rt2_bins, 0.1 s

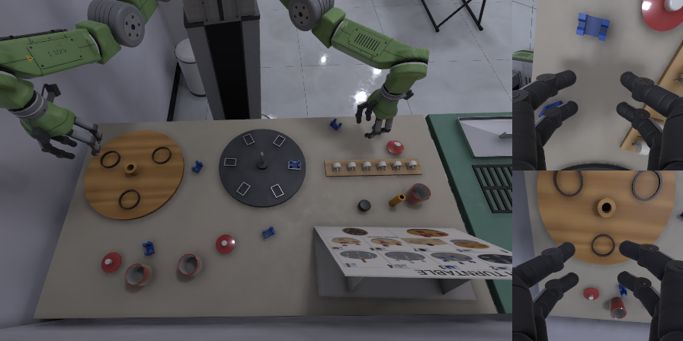R 434 -400 240, 0 0 -100, 0 100 0, 44, tips 18 -30 147, 18 30 146, -18 30 146, -18 -30 146. L 387 438 70, 0 -2 -100, 99 14 0, 44, tips 18 30 146, 18 -29 146, -18 -29 146, -18 30 146. Base. Camera 826 8 774, -43 4 -90, 15 99 -3

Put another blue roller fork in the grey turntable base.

0 128 128 128 128 128 128 167 128 128 128 128 128 128 128 128 128 128 128 128 125 136 126 130 128 118 168 128 128 128 128 128 128 128 128 128 128 128 128 128 128 128
